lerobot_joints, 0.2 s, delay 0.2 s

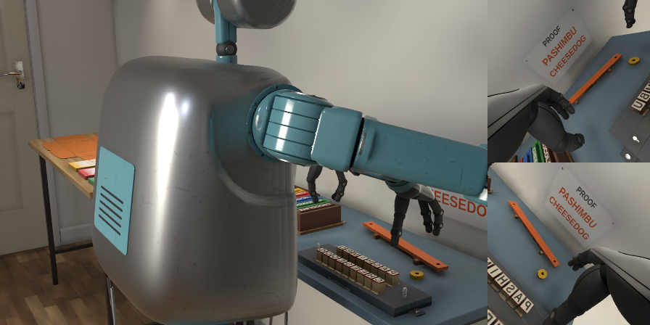R joints 82 38 -91 127 35 -85 86, 458 -101 127, 0 0 -100, 100 9 0, 96, tips 15 -12 123, 24 105 124, 7 106 126. L joints 72 60 -79 131 39 -70 63, 460 201 132, 0 0 -100, -98 21 0, 39, tips 15 -19 124, 24 -74 125, 6 -74 125. Torso joints 256. Base. Camera -433 -982 589, 47 85 -24, 87 -49 -3
{"right_j1.pos": 82.4, "right_j2.pos": 37.8, "right_j3.pos": -91.2, "right_j4.pos": 126.6, "right_j5.pos": 35.2, "right_j6.pos": -85.4, "right_j7.pos": 85.7, "right_grip.pos": 100, "right_thumb_x.pos": 14.8, "right_thumb_y.pos": -11.9, "right_thumb_z.pos": 123.1, "right_index_x.pos": 23.7, "right_index_y.pos": 105.4, "right_index_z.pos": 124.2, "right_middle_x.pos": 6.6, "right_middle_y.pos": 106.3, "right_middle_z.pos": 125.7, "left_j1.pos": 72.4, "left_j2.pos": 60.2, "left_j3.pos": -78.6, "left_j4.pos": 131.0, "left_j5.pos": 39.2, "left_j6.pos": -70.5, "left_j7.pos": 63.4, "left_grip.pos": 41, "left_thumb_x.pos": 15.1, "left_thumb_y.pos": -19.4, "left_thumb_z.pos": 124.1, "left_index_x.pos": 23.7, "left_index_y.pos": -73.9, "left_index_z.pos": 125.5, "left_middle_x.pos": 5.9, "left_middle_y.pos": -73.9, "left_middle_z.pos": 125.3, "t1.pos": 256.3, "forward.pos": 0.0, "left.pos": 0.0, "turn_left.pos": 0.0}

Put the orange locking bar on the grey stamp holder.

{"right_j1.pos": 81.9, "right_j2.pos": 35.2, "right_j3.pos": -90.5, "right_j4.pos": 121.7, "right_j5.pos": 35.2, "right_j6.pos": -85.4, "right_j7.pos": 86.0, "right_grip.pos": 69, "right_thumb_x.pos": 15.0, "right_thumb_y.pos": 6.8, "right_thumb_z.pos": 124.2, "right_index_x.pos": 23.7, "right_index_y.pos": 82.8, "right_index_z.pos": 125.3, "right_middle_x.pos": 6.5, "right_middle_y.pos": 86.9, "right_middle_z.pos": 124.9, "left_j1.pos": 73.2, "left_j2.pos": 54.0, "left_j3.pos": -77.3, "left_j4.pos": 111.9, "left_j5.pos": 43.1, "left_j6.pos": -62.3, "left_j7.pos": 53.5, "left_grip.pos": 41, "left_thumb_x.pos": 15.2, "left_thumb_y.pos": -19.2, "left_thumb_z.pos": 124.2, "left_index_x.pos": 23.8, "left_index_y.pos": -73.2, "left_index_z.pos": 125.6, "left_middle_x.pos": 5.9, "left_middle_y.pos": -74.1, "left_middle_z.pos": 125.3, "t1.pos": 256.3, "forward.pos": 0.0, "left.pos": 0.0, "turn_left.pos": 0.0}
